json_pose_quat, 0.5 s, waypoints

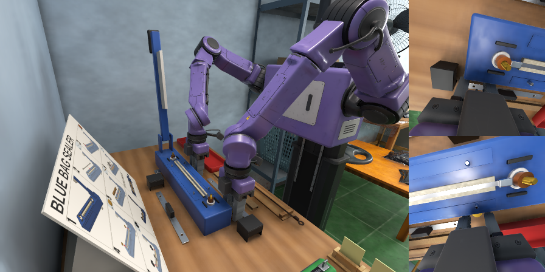R 479 -96 824, 0 0 -100, 1 -100 0, 33. L 484 138 823, 0 0 -100, 0 -100 0, 33. Base. Camera 788 493 1231, -46 -81 -37, -87 49 3
{"right": {"position": [0.479, -0.096, 0.824], "rotation": [0.001, -1.000, -0.003, 0.000], "gripper": 0.033}, "left": {"position": [0.484, 0.138, 0.823], "rotation": [0.002, -1.000, -0.002, 0.000], "gripper": 0.033}, "base": [0.000, 0.000, 0.000]}

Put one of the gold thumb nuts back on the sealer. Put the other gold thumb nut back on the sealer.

{"right": {"position": [0.478, -0.097, 0.815], "rotation": [0.001, -1.000, -0.003, -0.001]}, "left": {"position": [0.483, 0.137, 0.813], "rotation": [0.002, -1.000, -0.002, -0.001]}, "base": [0.000, 0.000, 0.001]}
